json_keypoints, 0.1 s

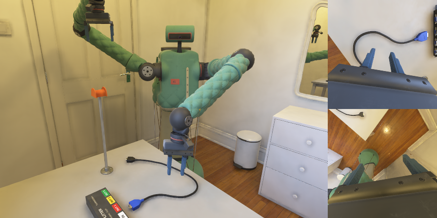R 485 -490 570, 0 0 -100, 0 -100 0, 110. L 945 -156 79, 20 -10 -97, 0 -99 10, 41. Camera 1591 -264 552, -94 9 -32, 9 100 0
{"right": {"points": [485.3, -490.6, 689.6, 484.9, -425.3, 569.7, 485.0, -555.3, 569.4]}, "left": {"points": [921.5, -144.1, 195.7, 945.3, -186.7, 81.9, 945.3, -126.2, 75.5]}}

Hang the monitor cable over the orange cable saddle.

{"right": {"points": [484.9, -489.9, 689.9, 484.7, -424.9, 570.0, 484.7, -554.9, 569.9]}, "left": {"points": [908.4, -100.4, 193.4, 926.1, -133.6, 75.7, 910.8, -76.4, 72.2]}}
